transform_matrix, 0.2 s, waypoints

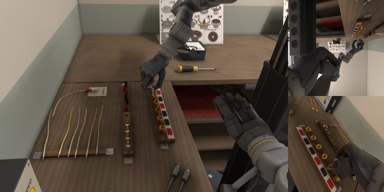R 324 -122 59, 8 4 -100, 89 45 8, 1, tips 18 34 106, 18 57 108, 7 44 63, -10 42 57, -22 41 51. L 210 148 193, 34 -82 46, 48 57 66, 0, tips 15 -42 123, 21 -51 125, 4 -49 124, -12 -51 122, -27 -53 109. Base. Camera 466 542 493, -14 -82 -56, -99 15 3
right matrix: -0.451 0.889 0.075 0.324 0.893 0.449 0.037 -0.122 -0.001 0.084 -0.996 0.059; gripper: 0.001; thumb: 0.018 0.034 0.106; index: 0.018 0.057 0.108; middle: 0.007 0.044 0.063; ring: -0.010 0.042 0.057; little: -0.022 0.041 0.051
left matrix: 0.809 0.482 0.336 0.210 0.000 0.572 -0.820 0.148 -0.587 0.664 0.463 0.193; gripper: 0.000; thumb: 0.015 -0.042 0.123; index: 0.021 -0.051 0.125; middle: 0.004 -0.049 0.124; ring: -0.012 -0.051 0.122; little: -0.027 -0.053 0.109
base: 0.000 0.000 0.000

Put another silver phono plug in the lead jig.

right matrix: -0.452 0.889 0.070 0.312 0.892 0.451 0.035 -0.134 -0.001 0.078 -0.997 0.056; gripper: 0.000; thumb: 0.019 0.038 0.103; index: 0.020 0.051 0.105; middle: 0.007 0.045 0.063; ring: -0.010 0.043 0.056; little: -0.021 0.041 0.051
left matrix: 0.809 0.482 0.337 0.209 0.000 0.573 -0.820 0.148 -0.588 0.663 0.463 0.193; thumb: 0.015 -0.043 0.123; index: 0.021 -0.049 0.125; middle: 0.005 -0.049 0.124
